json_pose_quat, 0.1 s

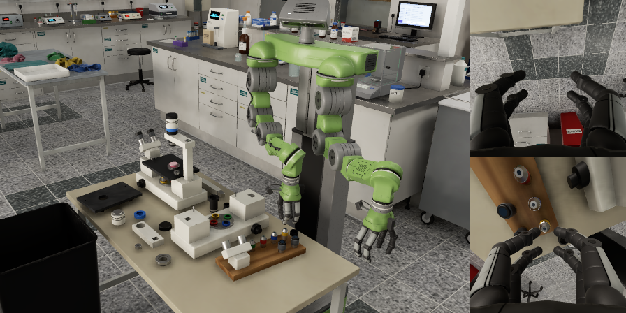R 297 222 107, 0 0 -100, -44 -90 1, 20, tips 18 -19 146, 18 18 147, -18 18 147, -18 -18 147. L 313 605 177, 0 0 -100, -99 10 0, 71, tips 18 44 147, 18 -43 146, -18 -43 146, -18 43 146. Base. Camera 1370 1241 976, -57 -72 -39, -79 62 2
{"right": {"position": [0.297, 0.222, 0.107], "rotation": [0.002, 0.974, -0.228, -0.001], "gripper": 0.020, "thumb": [0.018, -0.019, 0.146], "index": [0.018, 0.018, 0.147], "middle": [-0.018, 0.018, 0.147], "ring": [-0.018, -0.018, 0.147]}, "left": {"position": [0.313, 0.605, 0.177], "rotation": [0.001, -0.670, 0.743, -0.001], "gripper": 0.071, "thumb": [0.018, 0.044, 0.147], "index": [0.018, -0.043, 0.146], "middle": [-0.018, -0.043, 0.146], "ring": [-0.018, 0.043, 0.146]}, "base": [0.000, 0.000, 0.000]}

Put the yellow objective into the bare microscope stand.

{"right": {"position": [0.309, 0.222, 0.101], "rotation": [0.000, 0.984, -0.181, 0.002], "gripper": 0.015, "thumb": [0.018, -0.019, 0.147], "index": [0.018, 0.017, 0.147], "middle": [-0.018, 0.017, 0.147], "ring": [-0.018, -0.017, 0.147]}, "left": {"gripper": 0.067, "thumb": [0.018, 0.042, 0.147], "index": [0.018, -0.041, 0.146], "middle": [-0.018, -0.040, 0.146], "ring": [-0.018, 0.040, 0.146]}}
